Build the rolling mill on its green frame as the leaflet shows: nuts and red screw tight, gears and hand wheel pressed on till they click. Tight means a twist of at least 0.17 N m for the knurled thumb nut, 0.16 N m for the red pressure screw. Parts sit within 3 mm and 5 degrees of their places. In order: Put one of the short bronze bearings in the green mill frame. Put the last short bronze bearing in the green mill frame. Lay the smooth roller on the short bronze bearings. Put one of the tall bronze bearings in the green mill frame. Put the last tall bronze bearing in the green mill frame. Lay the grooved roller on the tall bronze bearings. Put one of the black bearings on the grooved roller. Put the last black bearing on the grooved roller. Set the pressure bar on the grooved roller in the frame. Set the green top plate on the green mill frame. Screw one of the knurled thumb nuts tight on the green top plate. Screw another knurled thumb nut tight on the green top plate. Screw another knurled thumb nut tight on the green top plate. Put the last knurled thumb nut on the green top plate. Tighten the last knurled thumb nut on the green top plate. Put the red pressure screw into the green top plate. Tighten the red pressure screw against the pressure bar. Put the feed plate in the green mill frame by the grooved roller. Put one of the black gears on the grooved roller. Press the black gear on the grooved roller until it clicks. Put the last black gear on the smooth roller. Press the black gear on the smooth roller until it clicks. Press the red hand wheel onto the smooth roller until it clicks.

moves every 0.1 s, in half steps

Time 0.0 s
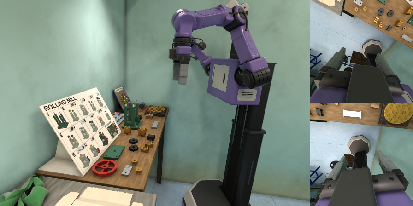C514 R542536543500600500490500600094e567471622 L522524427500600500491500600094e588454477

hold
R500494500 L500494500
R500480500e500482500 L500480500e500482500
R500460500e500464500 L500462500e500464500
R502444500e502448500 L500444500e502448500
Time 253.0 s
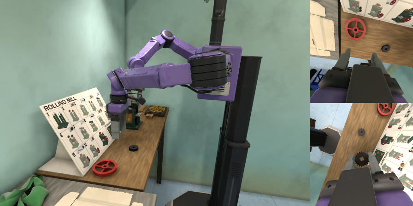C514 R473565478500595469410487459042e516471556 L464578416500600499516501599065e530508366

R497348536518450523500
R495348536517450526500
R496348534515450526500
R496350538513450527500
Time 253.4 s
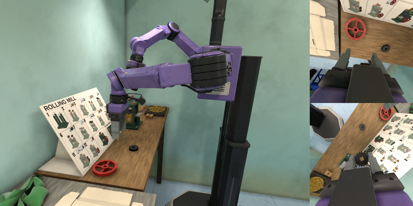C514 R472539485494597478429480432042e525458559 L464578416500600499516501599065e530508366

R494354550512446530500
R492366568511444532500
R490390594507442534500
R491418618503442535500e566484611
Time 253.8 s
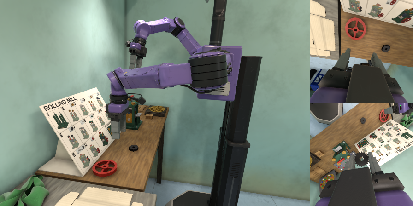C514 R471518494483597480455475414042e534451568 L464578416500600500516500599065e530508366

R490450637501444534500
R489472646498446533500
R491488650496448532500
R491496650496450532500
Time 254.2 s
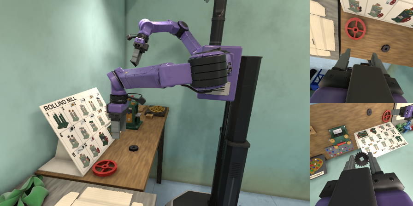C514 R469511515473592473488469406042e544454589 L464578416500600499516501599065e530508366

R492508647493448531500
R492522643493448531500
R493550628488446530500
R494578610484444530500
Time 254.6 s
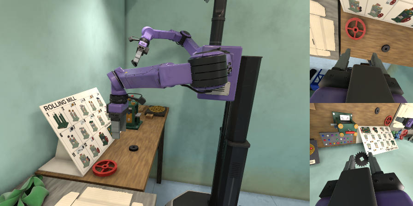C514 R468514538467586460520465408042e554467609 L464578416500600499516501599065e530508366

R498606582479444528500
R500624560477448524500
R502636542476450520500
R503640533476452520500
